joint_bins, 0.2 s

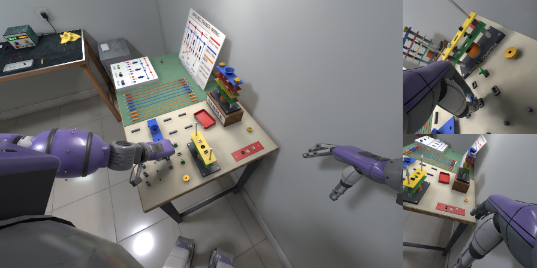R joints 17 93 -31 133 67 -33 28, 329 -249 201, -8 16 -98, 91 42 0, 96, tips 15 -12 123, 21 106 124, 4 106 125, -13 107 122. L joints 43 71 -84 118 -5 -29 45, 339 238 32, 26 18 -95, -68 73 -5, 2, tips 17 -35 124, 17 -58 125, 6 -45 62, -10 -43 55. Torso joints 523. Base. Camera 93 20 606, 56 16 -82, 27 -96 0

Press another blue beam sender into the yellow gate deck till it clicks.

128 128 128 128 128 128 128 255 128 128 128 128 128 128 128 128 128 128 128 128 128 128 128 129 129 128 128 1 128 128 128 128 128 128 128 128 128 128 128 128 128 128 128 128
